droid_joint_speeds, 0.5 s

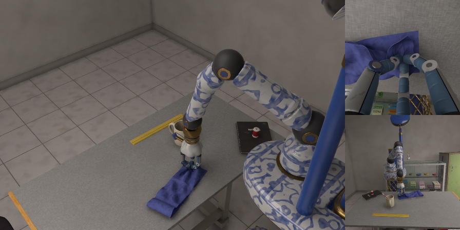R joints -33 50 -10 114 27 19 113, 431 166 33, 0 0 -100, -38 -93 0, 0, tips 0 -7 148, 8 5 148, -3 6 147. Torso joints 583. Camera -322 909 1191, 58 -50 -64, -66 -75 -1

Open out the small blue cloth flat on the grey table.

[0.02, 0.05, 0.02, -0.01, 0.03, -0.05, 0.01, 0.80, 0.000, -0.022, 0.015, 0.020, 0.012, 0.022, -0.021, 0.013, 0.024, 0.000]
